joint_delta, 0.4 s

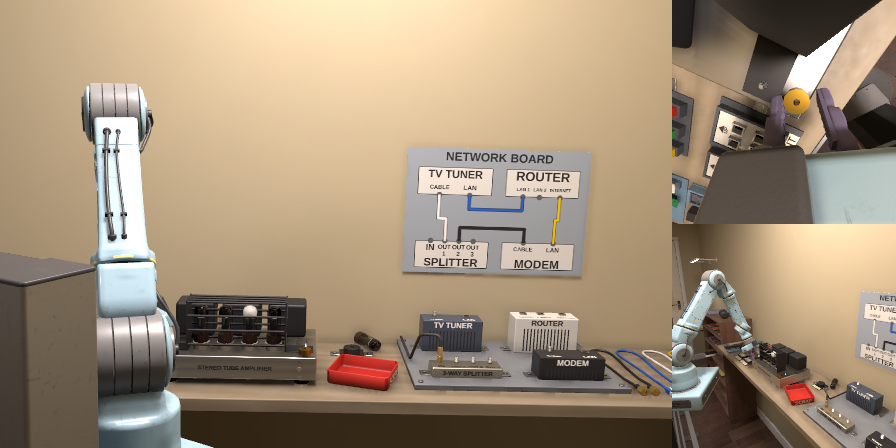R joints -49 30 -3 128 -69 30 120, 408 249 76, 39 -18 -90, -41 -91 0, 33. Torso joints 551. Base. Camera -660 -702 546, 88 46 -15, 47 -88 3

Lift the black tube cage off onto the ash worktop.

R564429569476631572347538 B500500500
